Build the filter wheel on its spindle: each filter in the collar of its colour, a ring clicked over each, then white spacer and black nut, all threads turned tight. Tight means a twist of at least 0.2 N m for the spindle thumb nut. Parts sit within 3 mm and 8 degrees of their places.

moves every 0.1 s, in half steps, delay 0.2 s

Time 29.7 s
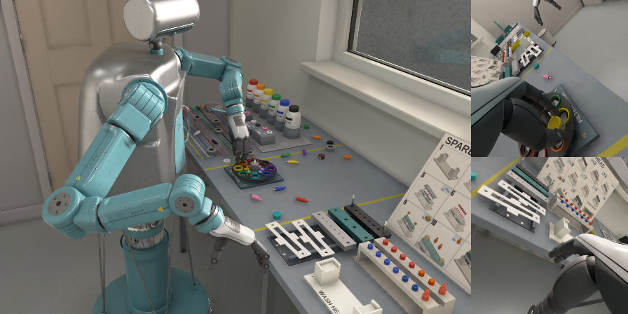C527 R507671441500600500600500500096t515488623i523606624m506606625e415642450 L509670577500600500460500592018t515470625i524438626m506437626e500623674

hold
hold
hold
L502510501
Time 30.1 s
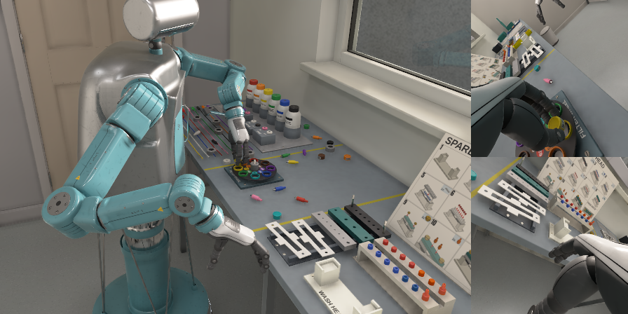C527 R507671441500600500600500500096t515488623i523606624m506606625e415642450 L509671573500600500458499591018t515470625i524438626m506437626e504625668

L500520503
L499520502
L500514500
L500510500
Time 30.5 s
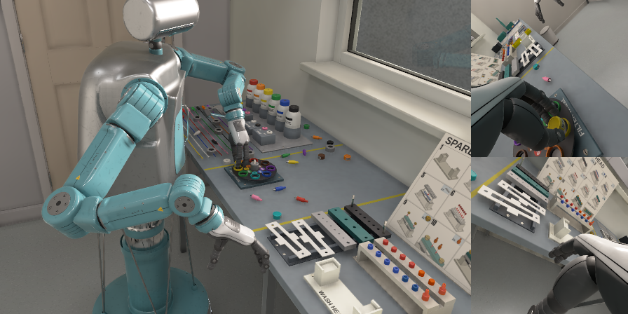C527 R507671441500600500600500500096t515488623i523606624m506606625e415642450 L509673573500600501458499591018t515470625i524438626m506437626e503626668

L500510500
Lt501487497i498506498
hold
hold
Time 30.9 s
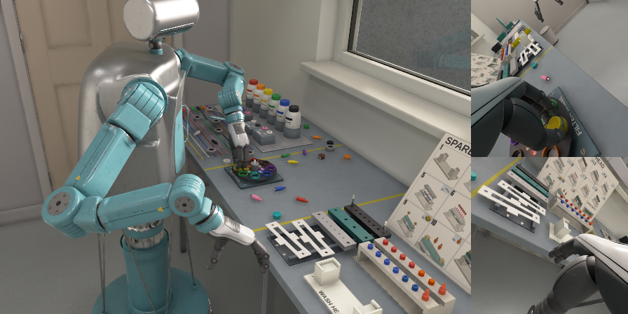C527 R507671441500600500600500500096t515488623i523606624m506606625e415642450 L510675573500600500458500591018t515470625i524438626m506438625e503627668

L500500500500500500500
hold
hold
hold
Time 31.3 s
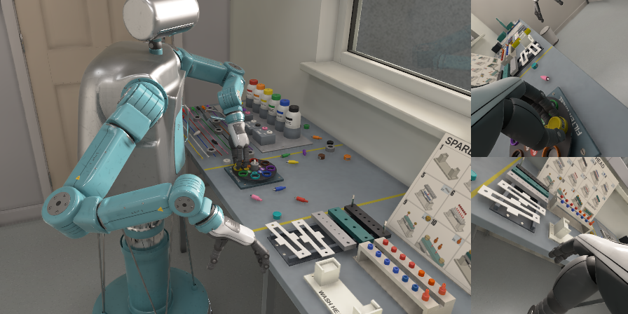C527 R507671441500600500600500500096t515488623i523606624m506606625e415642450 L510675573500600500458500591018t515471625i523438625m506438625e503627668

L499502502500502500500t500492498i500504499m500504499
L499502502500504500500t500499500i500501500m500501500
L499502502502506501500t500501500i500499500m500499500
L499502502502506501500t500501500i500498500m500498500
Lt500502500i500498500m500497500
Lt500502500i500497500m500497500
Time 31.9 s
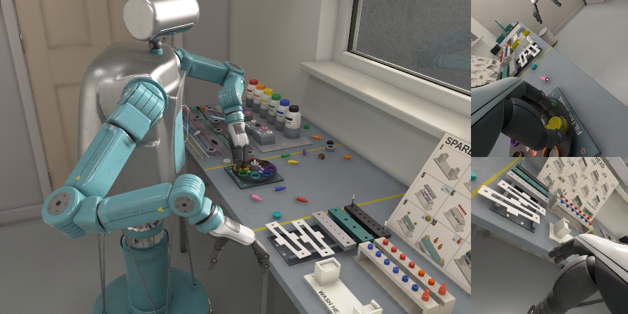C527 R507671441500600500600500500096t515488623i523606624m506606625e415642450 L509675573500600500460500592020t515472625i524437626m506437625e503627669

Lt500506500i500494500m500492501
Lt500504500m500491501
Lt500502499m500494500
Lm500499500
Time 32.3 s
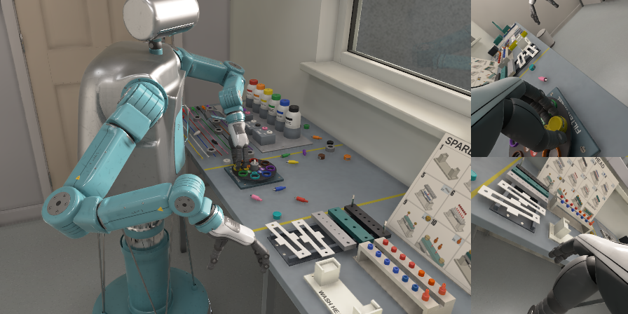C527 R507671441500600500600500500096t515488623i523606624m506606625e415642450 L509675573500600501462500592027t515475625i524433626m506433625e503627669

L500494503t500502500i500497500m500499500
L502482511t500506500i500494500m500496500
L501478533t500505500
L502486567
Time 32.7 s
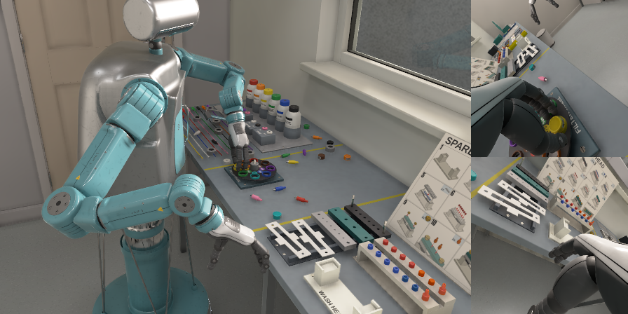C527 R507671441500600500600500500096t515488623i523606624m506606625e415642450 L509675574500600501462499592034t515478625i524429626m506428625e503626669

L501498596500498500500
L501504606
L501508606499498502500
L501508603499498502500
